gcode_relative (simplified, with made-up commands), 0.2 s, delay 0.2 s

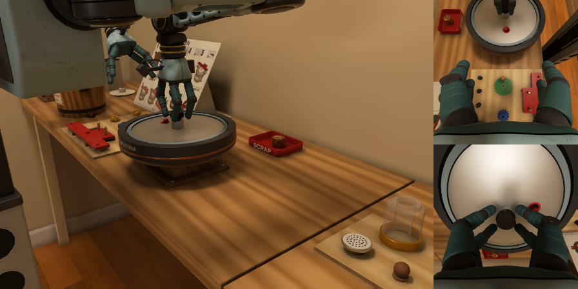R 343 3 943, 0 0 -100, 15 99 0, 30, tips 19 -23 131, 19 23 131, -19 23 131, -19 -23 131. L 370 242 1007, -8 -66 -74, -99 12 0, 112, tips 19 66 131, 19 -66 131, -19 -66 131, -19 66 131. Base. Camera -185 -729 1202, 62 69 -36, 74 -67 -2

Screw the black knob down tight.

T1 G91 G1 X0.0 Y0.1 Z0.8 A0.0 B0.0 C-0.9 S22.9
T1 M100 (thumb) 0.0 4.9 0.0
T1 M100 (index) 0.0 -4.8 0.1
T1 M100 (middle) 0.0 -5.6 -0.3
T1 M100 (ring) 0.0 5.6 -0.3
